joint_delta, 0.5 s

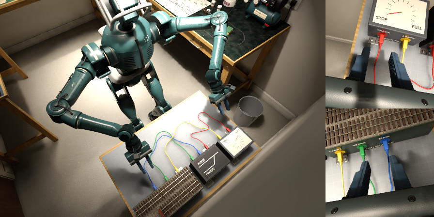R joints 98 55 -106 97 -119 53 56, 610 -295 149, 64 -1 -77, -3 -100 -1, 33. L joints 111 41 -124 99 -117 48 73, 610 213 151, 64 0 -77, 0 -100 0, 33. Torso joints 383. Base. Camera 847 -353 1057, -43 29 -86, 60 80 -3

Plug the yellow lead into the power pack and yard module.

R537559490521540501443500 L534551496539517512466500 B500500500
